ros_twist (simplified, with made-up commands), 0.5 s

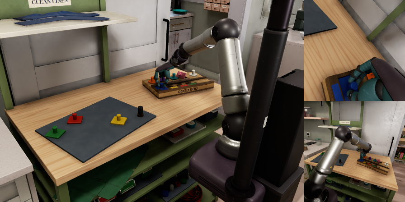R 625 -152 64, 1 2 -100, 89 45 2, 13, tips 14 33 124, 24 61 126, 7 61 125, -10 42 57, -22 41 51. Base. Camera -322 758 625, 67 -59 -45, -66 -75 2

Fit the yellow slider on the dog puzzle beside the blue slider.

twist: {linear: {x: 0.000, y: 0.000, z: 0.000}, angular: {x: 0.00, y: 0.00, z: 0.00}}
gripper: {position: 0.019}
thumb: {thumb_x: 0.002, thumb_y: -0.002, thumb_z: 0.000}
index: {index_x: 0.000, index_y: 0.003, index_z: 0.000}
middle: {middle_x: 0.000, middle_y: -0.002, middle_z: 0.002}
ring: {ring_x: 0.000, ring_y: 0.001, ring_z: 0.010}
little: {little_x: 0.001, little_y: -0.001, little_z: 0.009}
cmd_vel: {linear: {x: 0.000, y: 0.000}, angular: {z: 0.000}}
